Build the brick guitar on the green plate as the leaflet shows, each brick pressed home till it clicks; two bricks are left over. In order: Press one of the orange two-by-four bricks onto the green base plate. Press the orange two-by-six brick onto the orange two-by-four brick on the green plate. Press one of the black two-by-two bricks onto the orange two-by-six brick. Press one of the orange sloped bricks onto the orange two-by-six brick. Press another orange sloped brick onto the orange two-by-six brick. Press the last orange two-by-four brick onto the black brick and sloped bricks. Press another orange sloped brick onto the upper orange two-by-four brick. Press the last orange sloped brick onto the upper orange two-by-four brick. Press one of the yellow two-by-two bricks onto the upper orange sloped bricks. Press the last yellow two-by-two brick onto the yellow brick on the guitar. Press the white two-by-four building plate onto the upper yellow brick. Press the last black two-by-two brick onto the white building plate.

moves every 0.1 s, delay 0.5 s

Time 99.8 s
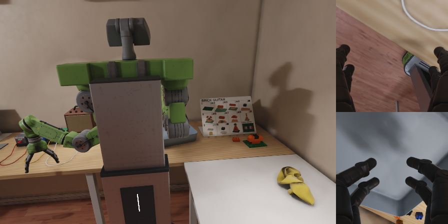C518 R486631580495600504436500423046t518469646i518531647m482531647r482469647e504600509 L316647484500600500582500558126t518574647i518426647m482426647r482574647e389607475

R446508466500492500500
R449510464500493500500
R451512462499493501500
R453514460499493501500
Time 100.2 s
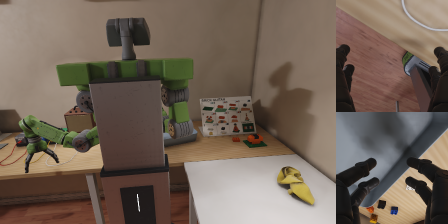C518 R460632570495600503444500417046t518469646i518531647m482531647r482469647e496601506 L316647484500600500582500558126t518574647i518426647m482426647r482574647e389607475

R455515459500493501500
R457516459500493501500
R458517458499493501500
R461516460499493500500
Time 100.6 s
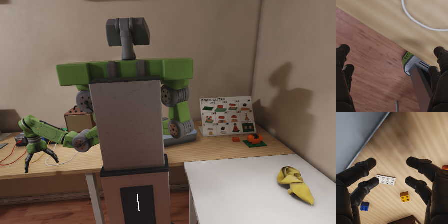C518 R439635559496600503452501412046t518469646i518531647m482531647r482469647e488604504 L316647484500600500582500558126t518574647i518426647m482426647r482574647e389607475

R470512468500495500500
R479508477500496501500
R490504488
hold
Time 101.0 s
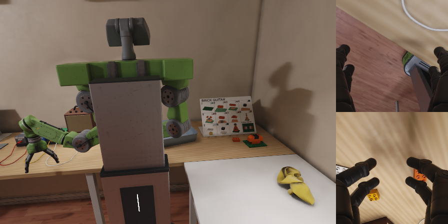C518 R417643540495600502463500407046t518469646i518531647m482531647r482469647e480610500 L316647484500600500582500558126t518574647i518426647m482426647r482574647e389607475

R501500499
hold
R499500500
R495505502
